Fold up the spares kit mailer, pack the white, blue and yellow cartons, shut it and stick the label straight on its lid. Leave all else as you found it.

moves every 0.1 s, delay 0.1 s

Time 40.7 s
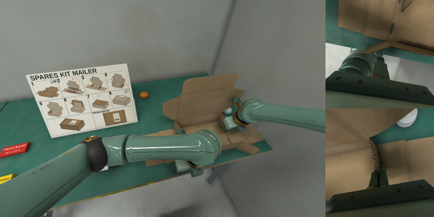C547 R578639350492596528596500526002e619553283 L523632298496599511597501522000e454586293 E500547

L471515518512500500500
L474505526510501496500
L481500533507501491500
L491498538502501488500
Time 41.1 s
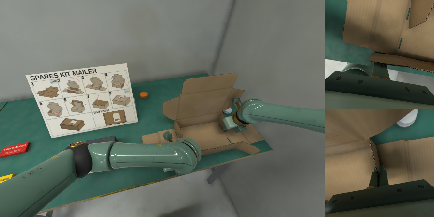C547 R578639350492596528596500527002e619553283 L512637307499597526598495522000e442590291 E500547

L503496539496502488500
L514495537490502490500
L523495530485501495500
L530494521484501501500
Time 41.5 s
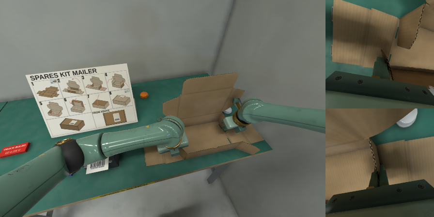C547 R578639350492596528596500526002e619553283 L515635322514597518596482521000e436588292 E500547

L536494511487501506500
L538495500492500509500
L535497490496500509500
L528498486499500506500
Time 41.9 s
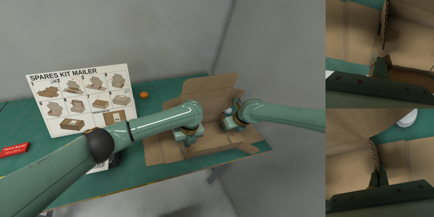C547 R578639350492596528596500526002e619553283 L529633325505600501597495522000e456580296 E500547

L518499489500500503500
L507495496
L494484506500500501500
L481473512
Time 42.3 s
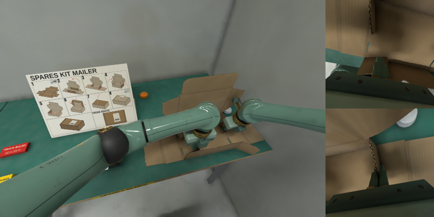C547 R578639350492596528596500527002e619553283 L535632321500600500598500522000e467577295 E500547

L471465511
L462467507
L454480503500501500500
L448494500499502500500
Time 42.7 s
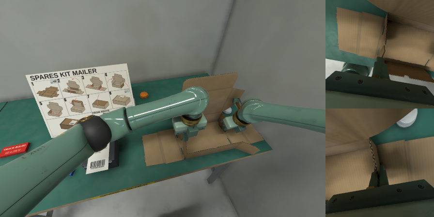C547 R578639350492596528596500527002e619553283 L522618324500600501598500522000e455573301 E500547

L445501498499503501500
L445504496499503501500e447506495
L445506496499503501500e448507490
L446510497499503501500e451508486
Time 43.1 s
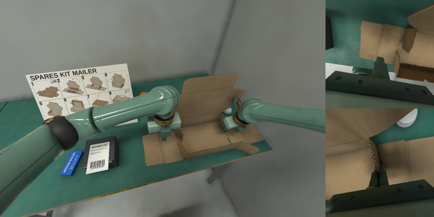C547 R578639350492596528596500527002e619553283 L499618323500600501598499518000e433574302 E500547

L450518498499503501500e457512481
L458528499
L467535501499501501500
L477538502
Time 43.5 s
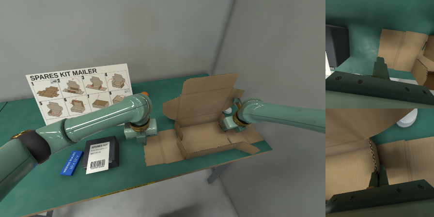C547 R578639350492596528596500527002e619553283 L480627322500600501599500515000e415579294 E500547

L489537501500501500500
L497529500
L500515500
hold
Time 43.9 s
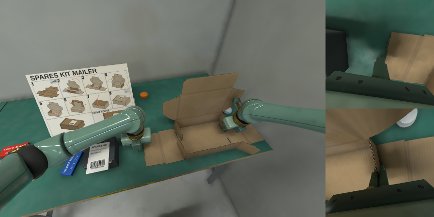C547 R578639350492596528596500527002e619553283 L475640323500600500599500514000e412586287 E500547

hold
hold
L500503501
L500505501
L500506501
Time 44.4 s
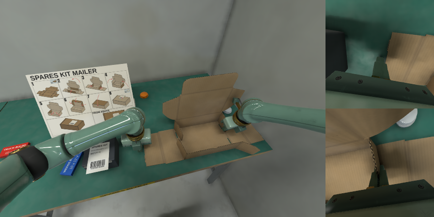C547 R578639350492596528596500527002e619553283 L475641323500600500599500514000e412587286 E500547

L501506501
L503505501
L506503501
R499510498 L509503502
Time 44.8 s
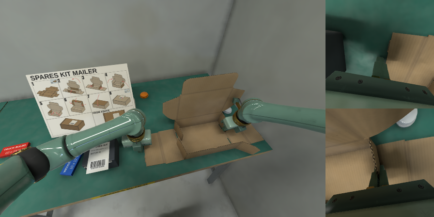C547 R578639351492596528596500527002e619553283 L476643323500600501599500514000e413588286 E500547

L511502503
R499511498
L505501502
hold
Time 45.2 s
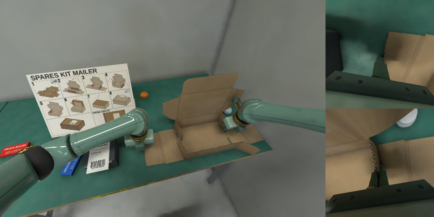C547 R579639351492596528596500526002e620553283 L478643323499600500599501514000e415588287 E500547

hold
L503499501504500500500
L502498501508500501500
L502497501513500502500
L503496501517500503500
